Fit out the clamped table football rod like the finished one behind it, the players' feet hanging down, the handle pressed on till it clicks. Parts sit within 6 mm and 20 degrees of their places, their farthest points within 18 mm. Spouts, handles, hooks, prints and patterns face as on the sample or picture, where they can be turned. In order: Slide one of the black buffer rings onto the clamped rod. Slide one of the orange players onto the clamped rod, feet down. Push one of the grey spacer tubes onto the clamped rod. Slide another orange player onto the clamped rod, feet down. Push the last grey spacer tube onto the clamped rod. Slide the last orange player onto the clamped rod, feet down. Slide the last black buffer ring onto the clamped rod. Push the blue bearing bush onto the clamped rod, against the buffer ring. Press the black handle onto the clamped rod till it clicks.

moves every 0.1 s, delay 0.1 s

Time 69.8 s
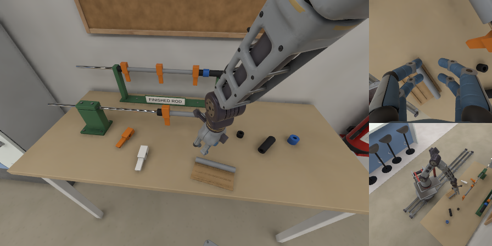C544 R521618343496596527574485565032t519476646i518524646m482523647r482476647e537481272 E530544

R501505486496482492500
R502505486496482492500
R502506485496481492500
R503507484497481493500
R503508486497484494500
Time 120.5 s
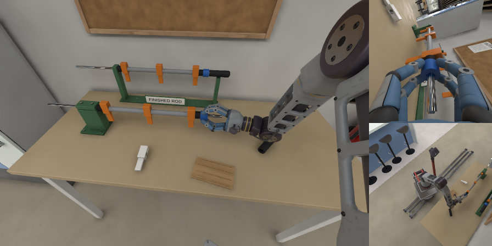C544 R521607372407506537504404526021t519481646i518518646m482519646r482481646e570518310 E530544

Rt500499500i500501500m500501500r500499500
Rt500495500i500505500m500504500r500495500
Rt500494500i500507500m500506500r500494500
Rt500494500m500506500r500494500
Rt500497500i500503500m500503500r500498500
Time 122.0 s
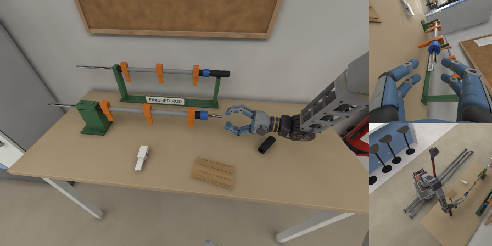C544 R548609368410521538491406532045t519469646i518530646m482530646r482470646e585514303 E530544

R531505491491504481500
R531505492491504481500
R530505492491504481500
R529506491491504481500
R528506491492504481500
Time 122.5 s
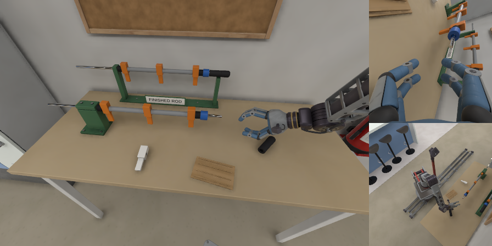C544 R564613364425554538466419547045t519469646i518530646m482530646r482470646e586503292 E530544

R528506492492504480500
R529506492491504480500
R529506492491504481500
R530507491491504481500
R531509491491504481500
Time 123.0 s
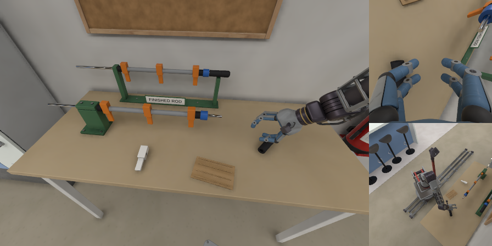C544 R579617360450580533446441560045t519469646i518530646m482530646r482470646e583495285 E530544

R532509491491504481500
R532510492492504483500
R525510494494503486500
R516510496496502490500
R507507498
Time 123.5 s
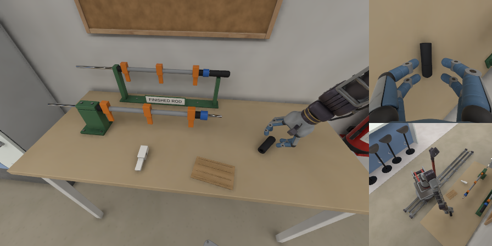C544 R594621356474593525437464569045t519469646i518530646m482530646r482470646e581493283 E530544

R502503499499501498500
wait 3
R500500500
hold
R499506502
R497516504
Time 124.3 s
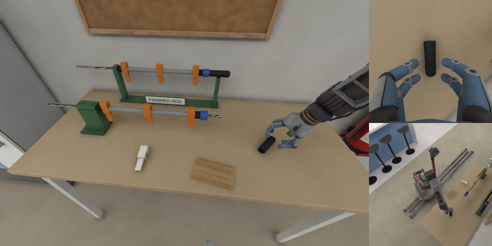C544 R596623355479595523437469571045t519469646i518530646m482530646r482470646e580493284 E530544

R495523505
R495521505
R496517504
R497513504
R498510502
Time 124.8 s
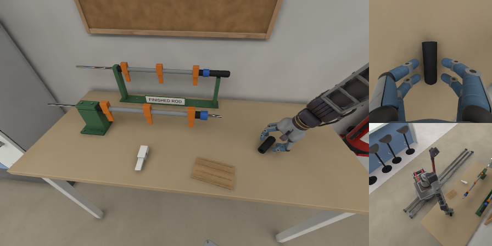C544 R594631357479595523437469571045t519469646i518530646m482530646r482470646e582498290 E530544

R499507502
R499504501
hold
hold
hold
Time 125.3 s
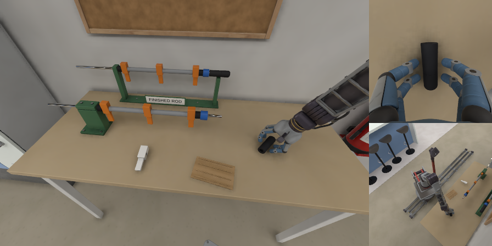C544 R593635358479595523437469571045t519470646i518530646m482530646r482470646e582500292 E530544

Rt500501500i500498500m500499500r500501500
Rt500504500i500495500m500496500r500504500
hold
Rt500504500i500495500m500496500r500504500
Rt500504500i500496500m500496500r500504500
Rt500504501i500496501m500496501r500504501
Rt500504500i500496500
Rt500504500i500495500m500496500r500504500
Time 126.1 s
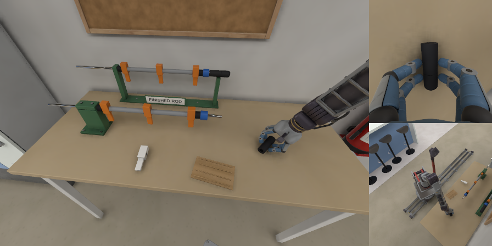C544 R593635358479595523437469571031t519477647i518523647m482524647r482476646e582500292 E530544

Ri500499500m500499500r500505500
R500500500499499500500t500511497i500484495m500484495r500515495
Rt500527488i500462480m500462481r500537481
R500500500500500500500t500539476i500446460m500446461r500552462
R500499500t500541473i500445456m500445457r500554458
R500493500500502500500i500446457m500446458
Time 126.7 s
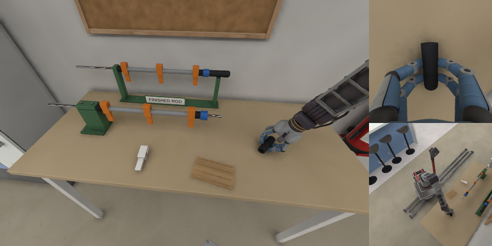C544 R593635358479595522436469571024t519480646i518520646m482521646r482479646e582500292 E530544

R496485501500504499500m500446459r500553459
R487477503499508497500
R477474506499513496500t500539475
R471473509499517496500
R470475509500520497500
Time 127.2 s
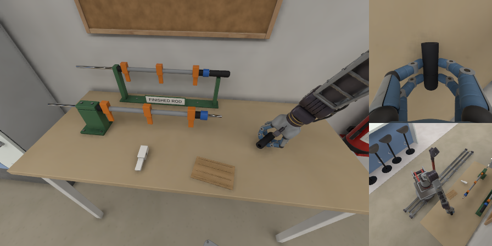C544 R589627359485596524443472577024t519481645i518520646m482521646r482480646e576495288 E530544

R471477509501521498500
R473479508502521498500
R473480508504521499500
R473481507505520500500
R473481507506520502500
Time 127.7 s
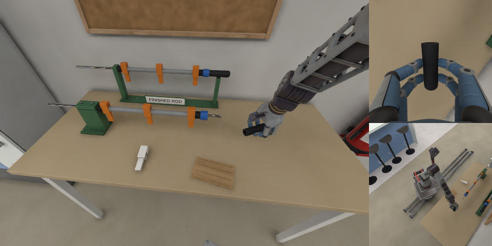C544 R575616364498596529472472592024t519481645i518520646m482521646r482479646e562487282 E530544

R473482507506520503500
R471482507507519505500
R471484506507516505500
R476489504506511504500
R482495503503506503500
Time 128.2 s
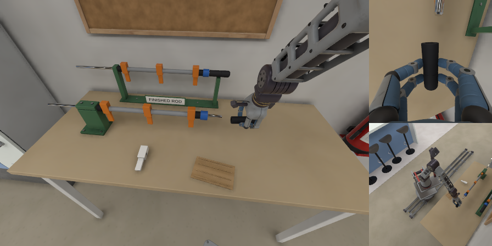C544 R561607368504592539503461592024t519481645i518520646m482521646r482479646e554482276 E530544

R490498502502503502500
hold
hold
hold
hold
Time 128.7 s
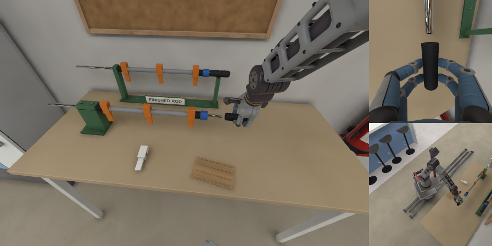C544 R556606368504591542510458590024t519481645i518520646m482521646r482479646e551482275 E530544

R498500500499500498500
R496500500
R494500501500500498500
R495500501
R494500501
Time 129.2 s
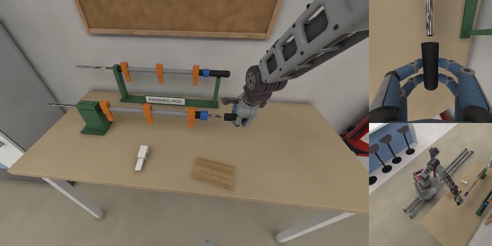C544 R555606368506591542509458590024t519481645i518520646m482521646r482479646e550482275 E530544

R494500500
R494500500
R495500500
R495499501
R494499501
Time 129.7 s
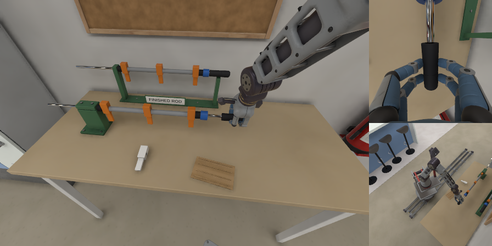C544 R552606369506591542509458590024t519481645i518520646m482521646r482479646e549482276 E530544

R494500501
R494500500
R496500500
hold
hold
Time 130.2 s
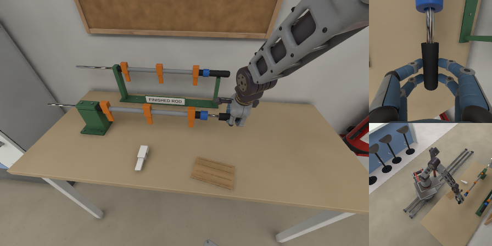C544 R549606369506591542509458590024t519481645i518520646m482521646r482479646e548482276 E530544

R492500501
R484500502
R479500502
R481500502
R484500501
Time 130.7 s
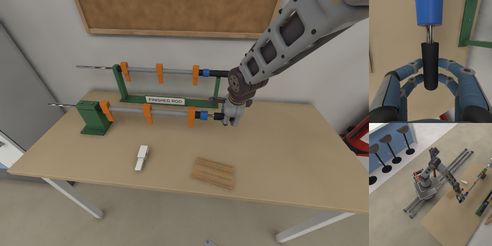C544 R543606370506591542509458590024t519481645i518520646m482521646r482479646e545482276 E530544

R488500501
R492499501
R493500501
R494500501
R494500501
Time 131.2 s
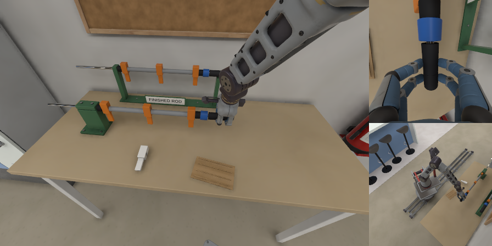C544 R538606370506591542509458590024t519481645i518520646m482521646r482479646e543483277 E530544

R493499501
R492499501500500500500
R491500501
R489500501
hold
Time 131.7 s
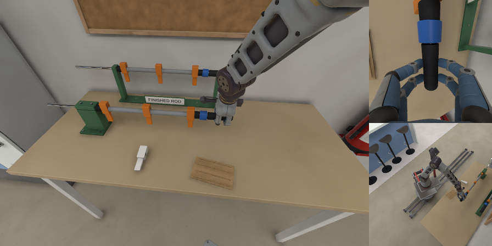C544 R537606370507591541510458590024t519481645i518520646m482521646r482480646e542483277 E530544

hold
R495500500
R498500500
R500500500
R501499500
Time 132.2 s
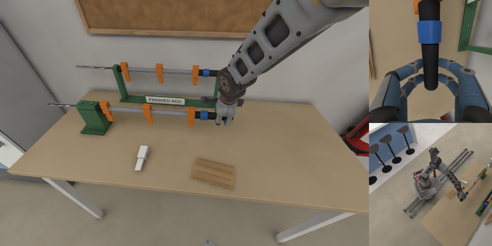C544 R538606370507591541510458590024t519481645i518520646m482521646r482480646e542483277 E530544

R502499500
R502499499
R502499499
hold
hold
R500500500500500500500 B500500500
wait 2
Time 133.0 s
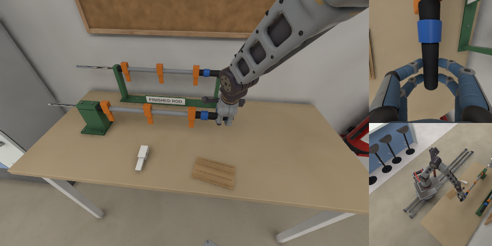C544 R538606370506591542510458590024t519481645i518520646m482521646r482480646e543483277 E530544

hold
Rt500526487i500462479m500462480r500537480
Rt500505498i500492498m500492498r500507498
Rt500499500i500500501m500500501r500500501
Rr500499500
Rt500500499i500500499m500500499
Rt500500499i500500499m500500499
Rt500497499i500503499m500503499r500498499
Rt500494501i500506500m500505500r500495500
Rt500493501i500507500m500506500r500494500
Rt500496501i500504500m500503500
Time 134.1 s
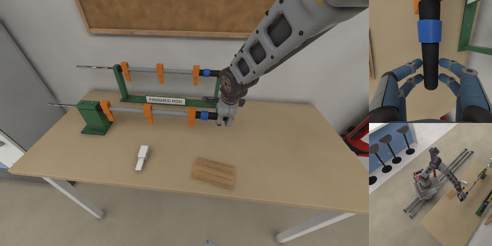C544 R538606370506591542509458590034t519476645i518525646m482526646r482475646e543483277 E530544

R501497499i500501500r500498500
R502490495
R501480490
R499471486
R499465482
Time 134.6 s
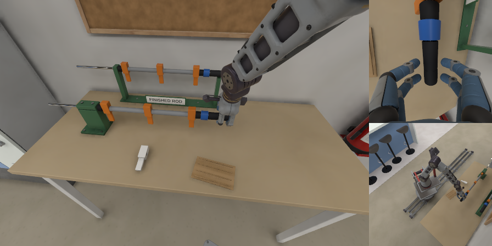C544 R539602368506591542509458590042t519472646i518529646m482529646r482471646e543481273 E530544

R500460477
R501458474
R501462475
R501472481
R501486490
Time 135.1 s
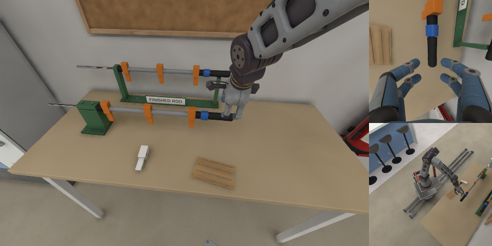C544 R539583357506591542509458590042t519472646i518529646m482529646r482471646e545472254 E530544

hold
hold
R500500501
hold
hold
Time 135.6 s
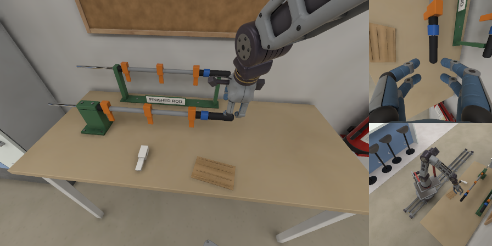C544 R539579355506591542509458590042t519472646i518529646m482529646r482471646e546471250 E530544

hold
hold
hold
hold
hold
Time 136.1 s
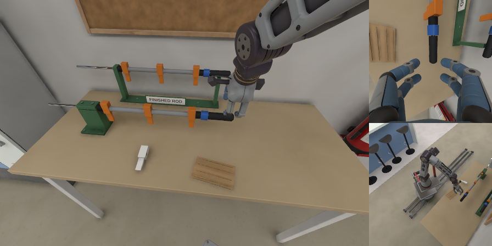C544 R539579355506591542509458590042t519472646i518529646m482529646r482471646e546471250 E530544

hold
hold
hold
hold
hold
